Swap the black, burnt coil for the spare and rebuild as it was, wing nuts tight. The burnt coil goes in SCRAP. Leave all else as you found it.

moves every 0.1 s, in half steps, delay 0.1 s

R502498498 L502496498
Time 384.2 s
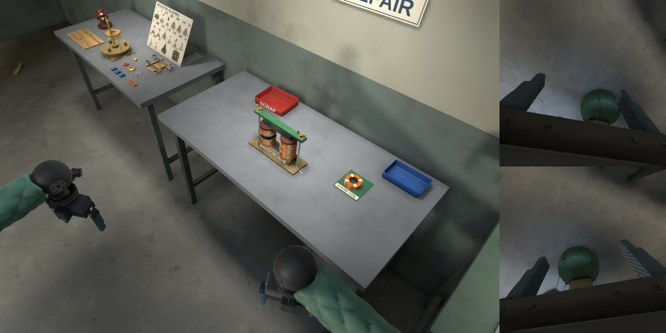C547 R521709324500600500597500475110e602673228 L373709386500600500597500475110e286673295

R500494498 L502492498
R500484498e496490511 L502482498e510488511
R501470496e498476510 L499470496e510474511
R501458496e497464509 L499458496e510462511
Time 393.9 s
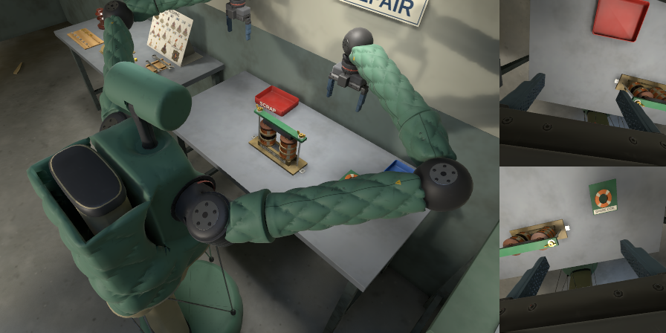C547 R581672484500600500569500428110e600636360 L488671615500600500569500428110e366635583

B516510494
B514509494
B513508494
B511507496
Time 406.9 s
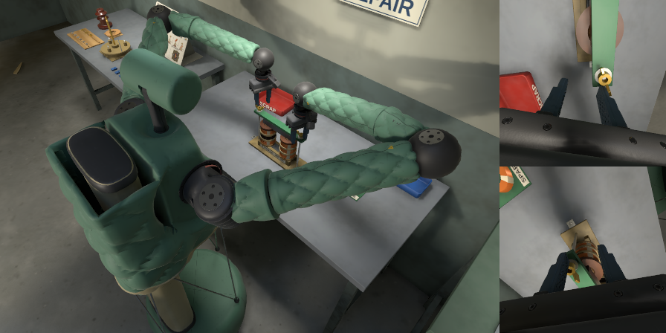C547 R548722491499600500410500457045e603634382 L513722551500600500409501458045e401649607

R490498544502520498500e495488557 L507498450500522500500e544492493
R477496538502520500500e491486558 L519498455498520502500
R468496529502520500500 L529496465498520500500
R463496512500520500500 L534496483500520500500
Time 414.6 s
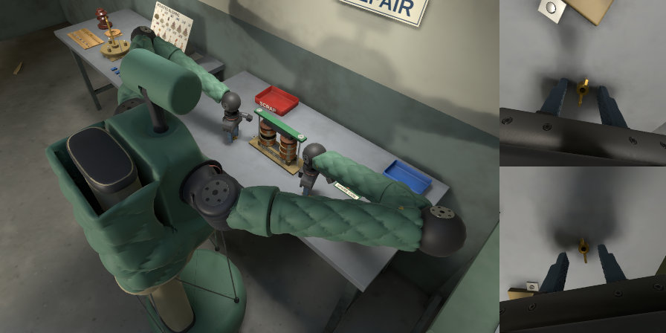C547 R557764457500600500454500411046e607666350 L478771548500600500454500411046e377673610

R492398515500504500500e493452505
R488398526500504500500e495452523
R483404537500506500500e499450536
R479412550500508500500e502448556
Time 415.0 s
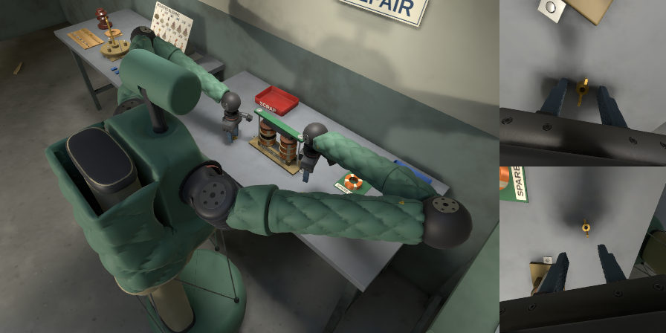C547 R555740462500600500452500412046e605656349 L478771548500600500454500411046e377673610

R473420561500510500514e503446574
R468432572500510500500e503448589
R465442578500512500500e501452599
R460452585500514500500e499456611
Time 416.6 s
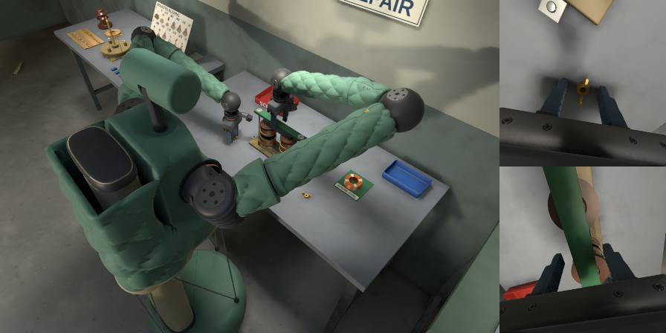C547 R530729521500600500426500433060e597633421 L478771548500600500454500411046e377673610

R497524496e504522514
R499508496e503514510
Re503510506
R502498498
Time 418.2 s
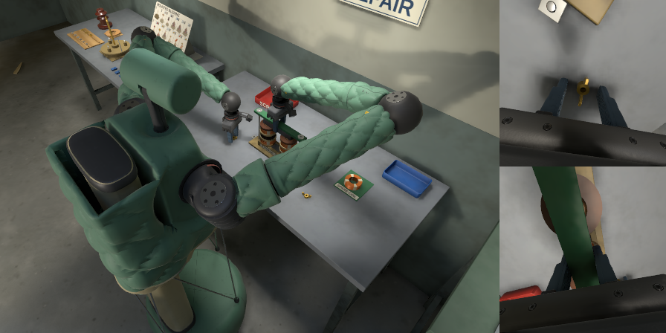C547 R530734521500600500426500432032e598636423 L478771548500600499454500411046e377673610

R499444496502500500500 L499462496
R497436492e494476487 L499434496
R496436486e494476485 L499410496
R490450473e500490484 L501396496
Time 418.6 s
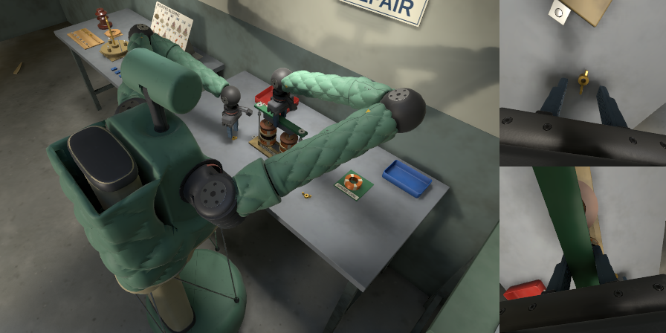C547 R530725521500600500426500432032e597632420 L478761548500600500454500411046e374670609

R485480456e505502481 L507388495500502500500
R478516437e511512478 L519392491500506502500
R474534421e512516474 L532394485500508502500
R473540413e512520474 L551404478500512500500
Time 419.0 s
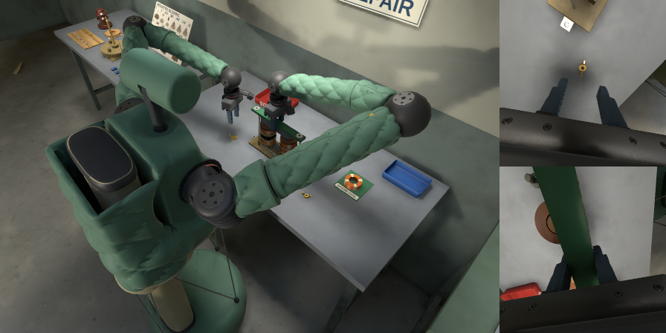C547 R526725510500600501426501432032e598631414 L481738547500600500452500413046e372660607

R471540415e513520476 L559422475500514500540
R472546419e512526484 L540454482500510500540
R473554427e513534492 L519480489500504500540
R474564437e512542502 L540482484500510500540
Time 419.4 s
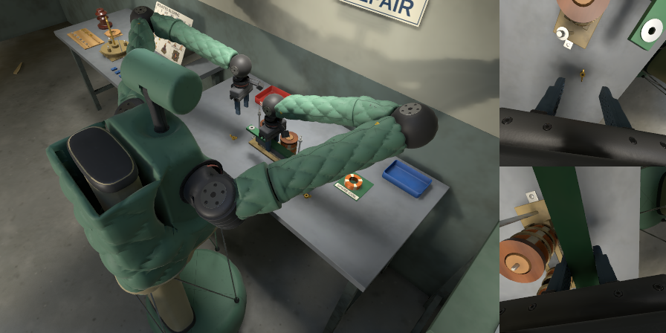C547 R521736495500600501426501432032e601635409 L490724544500600500445500416054e382650606

R480574446e513546508 L578472470502518500523
R490580459e514552514 L599478461502524500500
R493582469e512558523 L603490456500524500500
R495568481e510552523 L585514463500520500500
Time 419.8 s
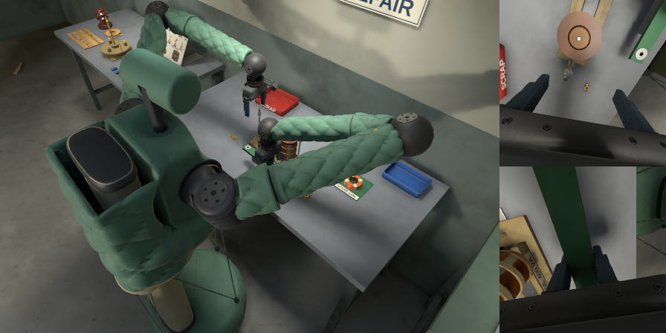C547 R517758483500600501426500432032e604646411 L507720537500600500434500425098e401644606

R495550491e509542517 L565536472500516498500
R495526497e503528510 L534568485500510498500
R495510497e501516504 L511590494
R496498499e500506500 L500590498
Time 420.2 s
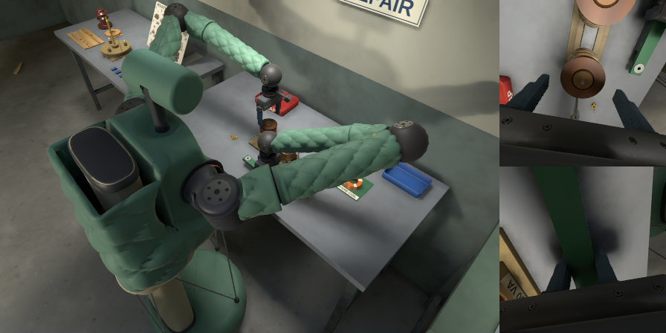C547 R517770481500600501426500432032e606656416 L520729533499600500427500432098e419646604

Re501498496 L498572498
L498548498
L497528496
L500512498
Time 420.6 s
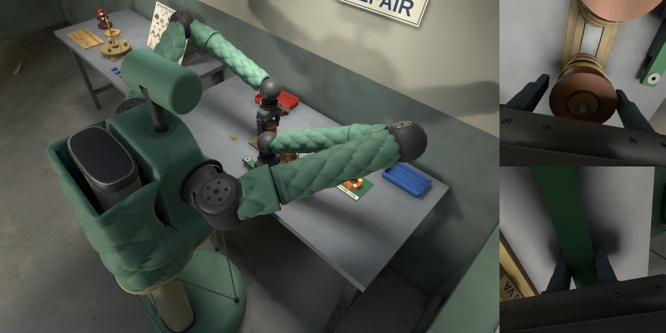C547 R516771481500600500426500432032e606656416 L520746533500600500426500432098e423655605

hold
hold
R500500498500500500528 L498496498500500500460
L498496498500500500460
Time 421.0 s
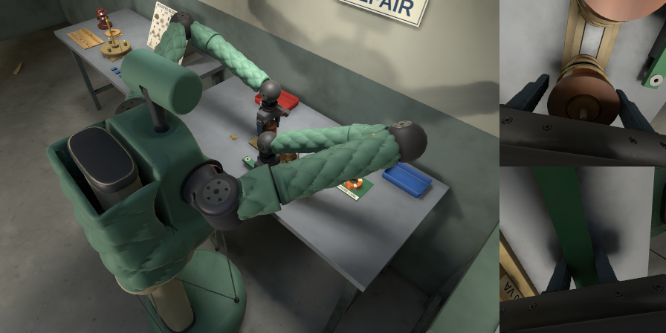C547 R516771481500600500426500432032e606656416 L520747533500600500427500432098e424656606

L500498498500500500460
L500498498500500500460
L500498498500500500490
L500498498500500500490
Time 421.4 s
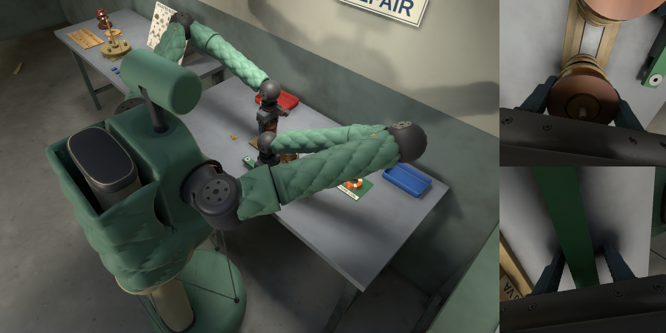C547 R516771481500600500426500432060e606657416 L520747533500600500427500432077e424656606

L500498498500500500490
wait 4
L500484498
L500464498e499482496
L500432498e493466493
R498494498 L499404496e489460492
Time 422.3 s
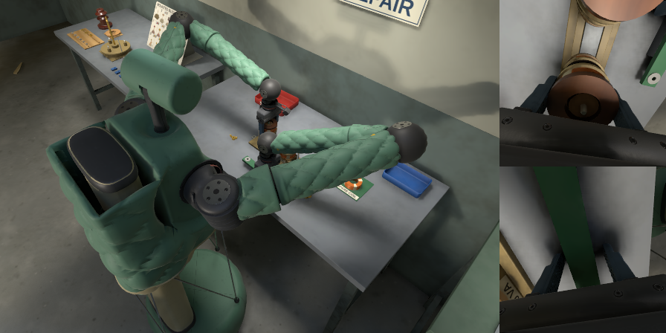C547 R516771481500600500426500432060e606657416 L520744533500600500427500432077e423654605

R498482498 L496394499e483460493
R498464498 L490400503e477464493
R500436498 L474424518e460480500
R498410500 L454454533e438498507
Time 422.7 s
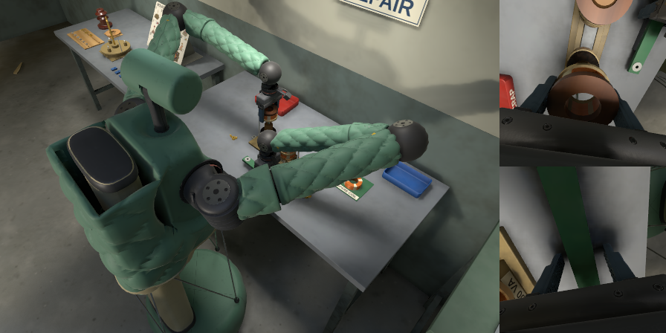C547 R516767481500600500426500432060e606654415 L519724533500600500427500432077e418644604

R500396512 L435478548e413514513
R500392524 L418492561e393528514
R501400544 L411496566e386532509
R503412562500500500534 L413498564e385536505
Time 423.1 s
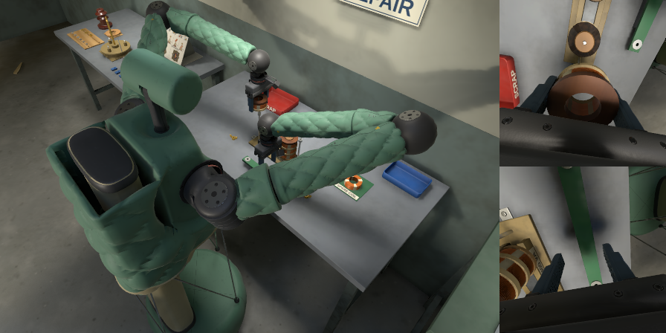C547 R516746484500600500426500432060e603639409 L506718543500600500427500432077e397645606

R506428580 L413498566e383540500
R506444592 L415498564e388540493
R507458600 L418498561e393538488
R509468600 L426496556e405536484
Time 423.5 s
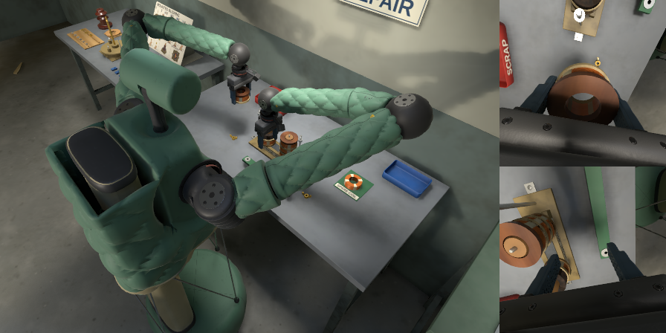C547 R517731501500600500426500432083e598631415 L487719558500600499427500432077e370653605

R509472600 L445496539
R509478600 L465496522
R507498584 L485494508
R505526560e485524561
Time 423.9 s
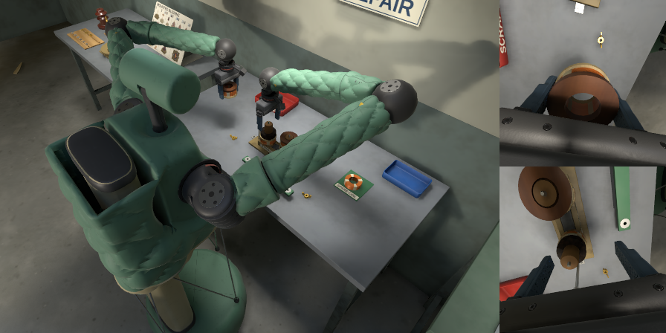C547 R519725523500600500426500432094e594631429 L474719567500600500426500432077e354660602

R503562532
R500584510 L499494496
R500588500
R500572498e503544530
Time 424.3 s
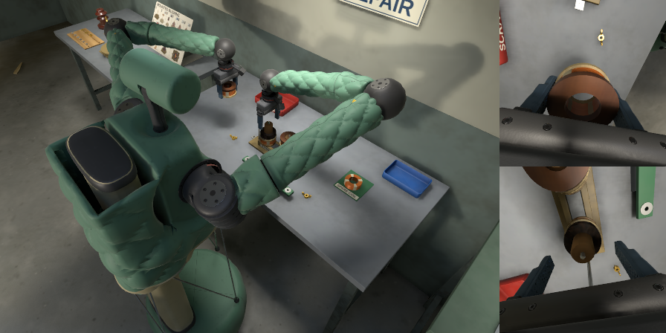C547 R520734533500600500426500432094e592638439 L474719568500600500427500432077e353660602

R499548496
R497526496
R499510496
R499502496
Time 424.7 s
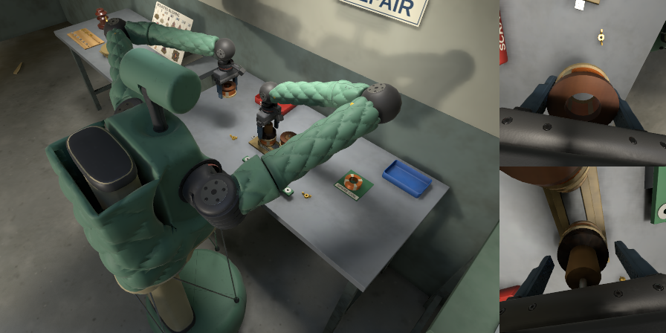C547 R520749533500600500426500432094e593643442 L474719568500600500427500432077e353660602

hold
R500496498500500500460
R500496498500500500460
R500496498500500500460
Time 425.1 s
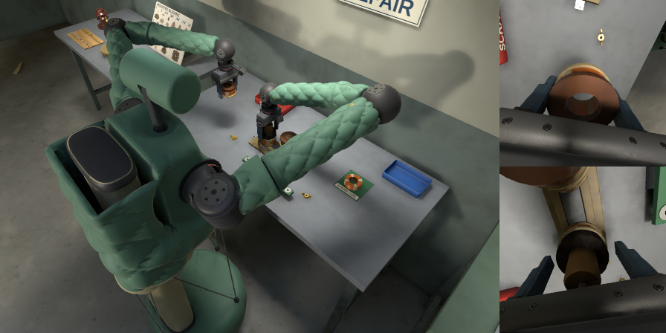C547 R520750533500600500426500432086e593644443 L474719568500600500427500432077e353660602

R500498498500500500490
R500498498500500500490
R499498496500500500490
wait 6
L501494494
hold
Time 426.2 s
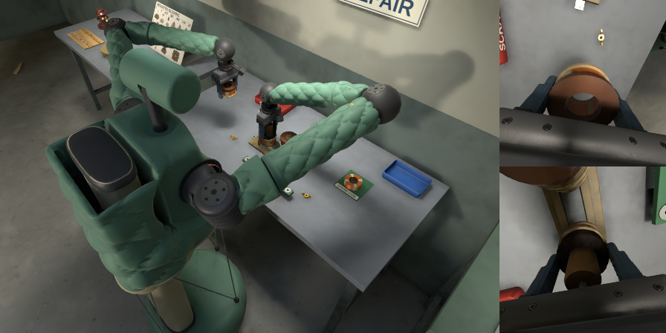C547 R520750533500600500426500432072e593644443 L474719568500600500427500432077e353660602

hold
hold
R500482498
R500464498
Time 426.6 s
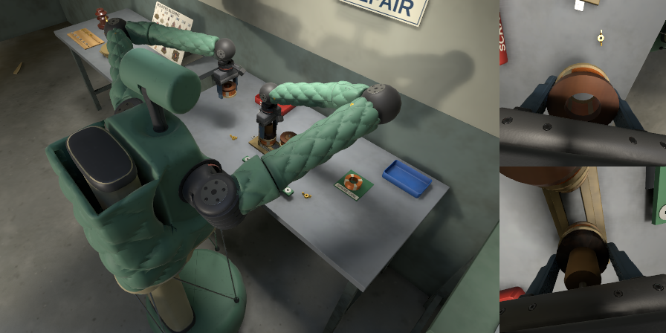C547 R520750533500600500426500432072e593644443 L474719568500600500427500432077e353660602

R500434498
R499406496e493460483
R500390498e491452479
R500390502e491458481
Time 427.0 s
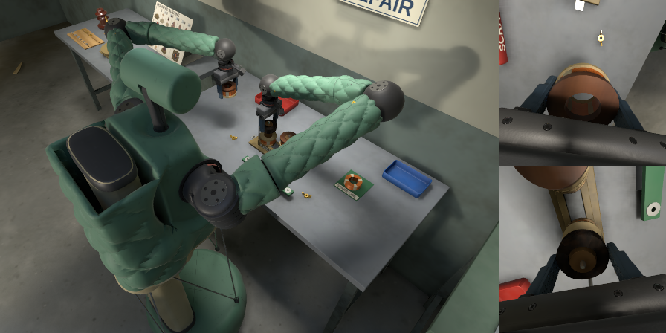C547 R520740533500600500426500432072e592637439 L474719568500600500427500432077e353660602

R505412517e490474498 L500494498
R510436537e486488516
R516476562e484510543
R520506582e483530563
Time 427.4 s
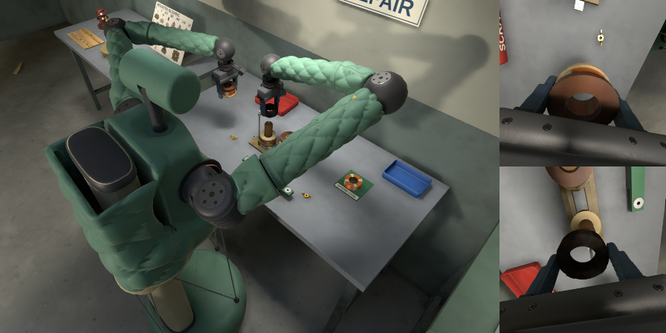C547 R521718537500600500426500432072e590629437 L474719568500600500427500432077e353660602

R524526591e481540574
R524532591e477542574
R525534595
R525534597
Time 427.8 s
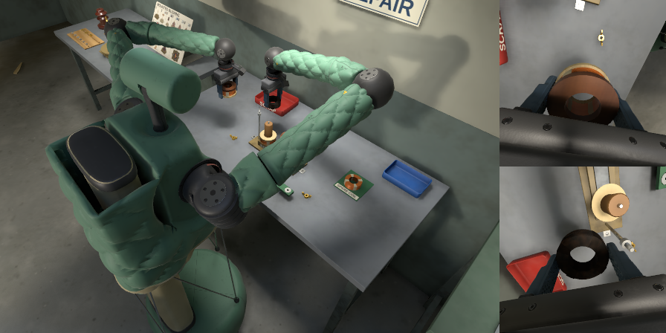C547 R526723556500600499426499432072e586635450 L474719568500600500427500432077e353660602

R524534593
R525536595
R527536595
R527536595e453560580
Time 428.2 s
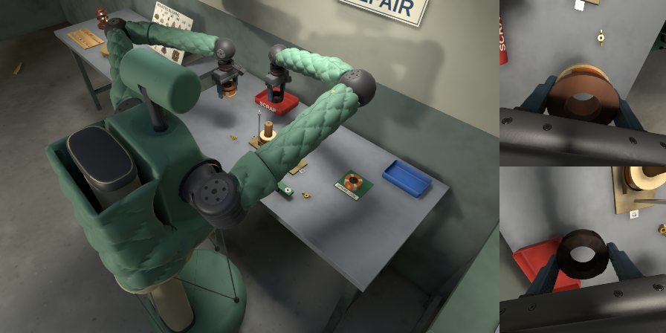C547 R531731578499600499426499432072e579645465 L474719568500600500427500432077e353660602

R525534595e446558581
R525534595
R524532591
R523530584
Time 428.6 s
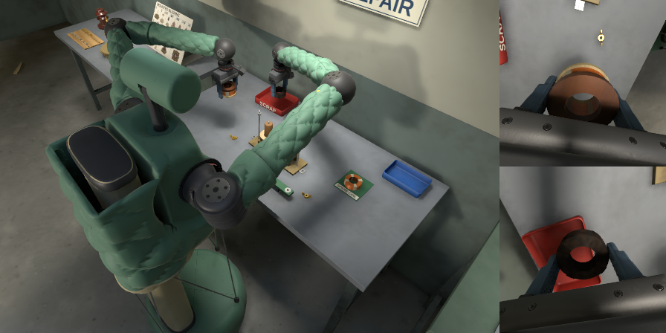C547 R536739597499600499426499432072e570656480 L474719568500600500427500432077e353660602

R515520560
R509512535
R506502515
hold
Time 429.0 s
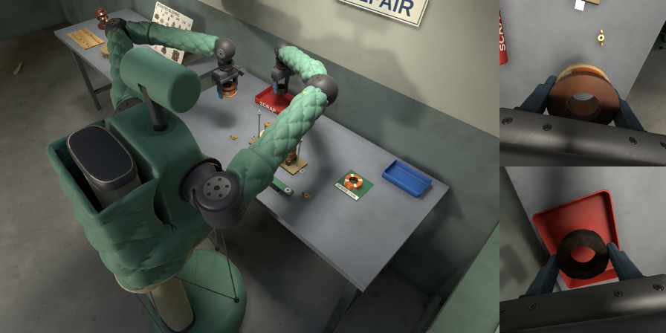C547 R540746614499600499426499432072e560665490 L474719568500600500427500432077e353660602

hold
hold
hold
hold
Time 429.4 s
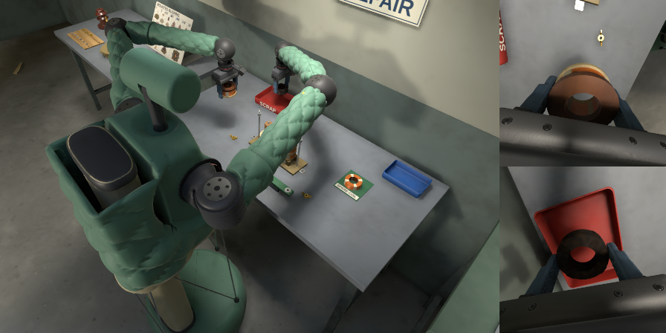C547 R540746615500600500426500432072e560665491 L474719568500600500427500432077e353660602

R499494496
hold
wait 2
R499508496
R499526496
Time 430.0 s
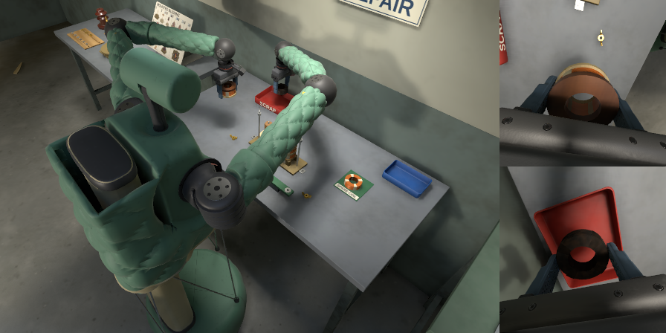C547 R540746615500600500426500432072e560665491 L474719568500600500427500432077e353660602

R499552496
R499572496
R499574496
R499560496
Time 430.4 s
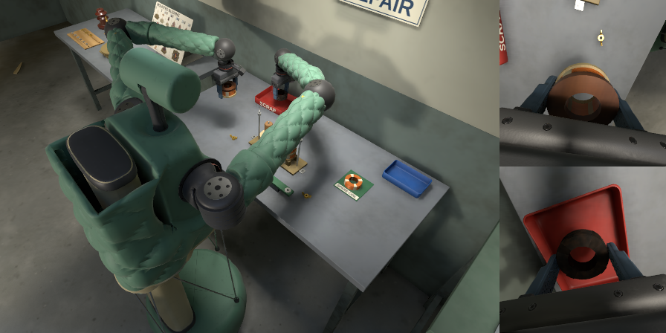C547 R540758615500600500426500432072e560672492 L474719568500600500427500432077e353660602

R499538496
R499522496502500500512
R499508496
hold
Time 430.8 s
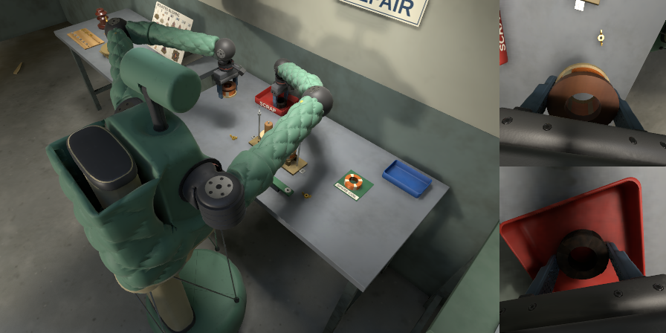C547 R540769615500600500426500432072e559678493 L474719568500600500427500432077e353660602

hold
hold
hold
hold
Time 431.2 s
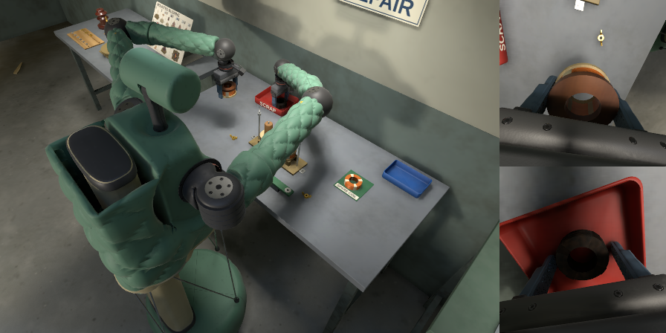C547 R540769615500600500426500432084e559678493 L474719568500600500427500432077e353660602

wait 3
R500494498
hold
hold
R499496496
hold
R499488496
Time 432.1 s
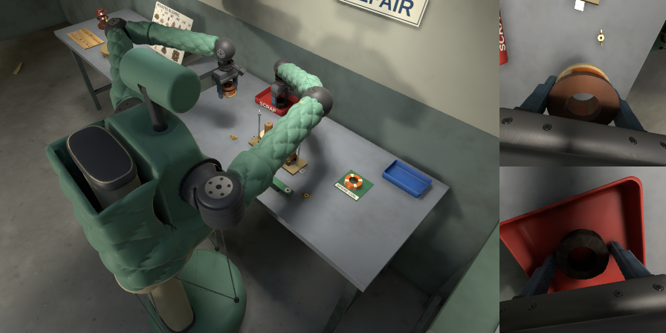C547 R540769615500600500426500432084e559678493 L474719568500600500427500432077e353660602

R499474496
R501448496e487484508
R503422493
R509414478
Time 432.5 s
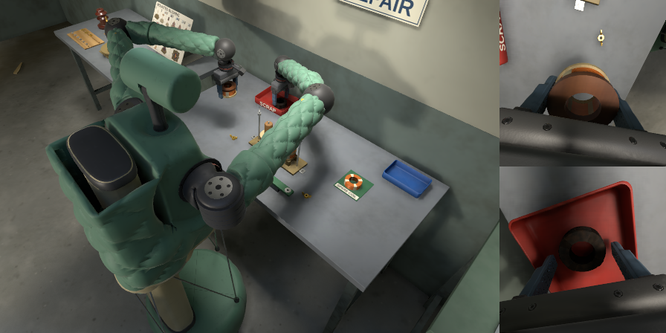C547 R541762614500600501426500432084e560675492 L474719568500600500427500432077e353660602

R519432455
R532460432500500500520
R543484411
R548500400
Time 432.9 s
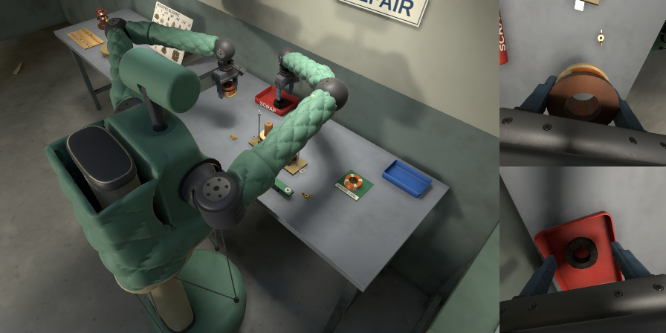C547 R546750604500600501426501432084e568664483 L474719568500600500427500432077e353660602

R549502395e562492430
R545502398e554490431
R547502398e552494429
R549502395e553500423
